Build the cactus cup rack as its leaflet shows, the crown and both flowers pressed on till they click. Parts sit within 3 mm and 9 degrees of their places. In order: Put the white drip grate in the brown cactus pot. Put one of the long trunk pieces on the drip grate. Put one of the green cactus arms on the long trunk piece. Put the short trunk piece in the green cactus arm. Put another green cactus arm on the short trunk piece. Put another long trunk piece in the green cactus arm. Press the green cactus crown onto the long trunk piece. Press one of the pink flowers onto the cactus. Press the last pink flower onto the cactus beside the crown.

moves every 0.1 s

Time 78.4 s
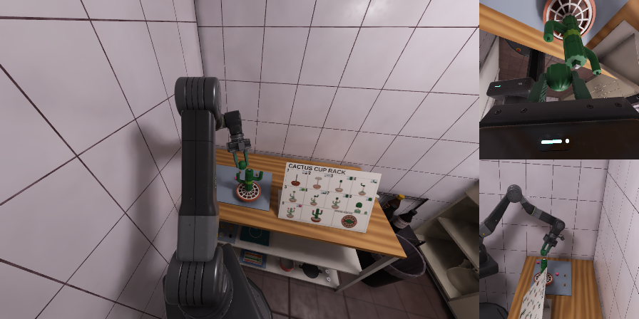C540 R505637399518586453593500536041e475536351

R530498499500503500500
R519502499
R508502499
hold
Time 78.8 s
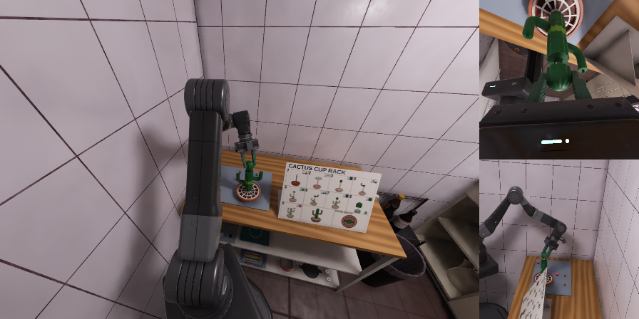C540 R512637399517586453594500534041e480537352

hold
hold
R499504498501502500500
R499508497
R500508497501501500500
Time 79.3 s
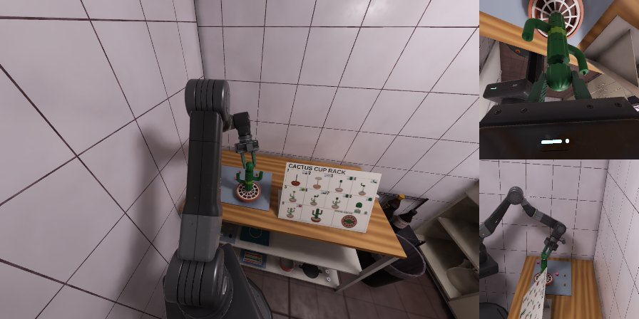C540 R512639398516587453595500533041e480538352

R500506498
R500506499
R499507499
R499507499
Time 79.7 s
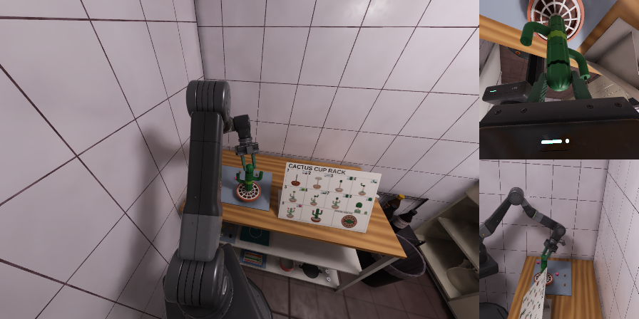C540 R512643398516587453595500532041e480539353

R499506499
R500504499
hold
R500500499
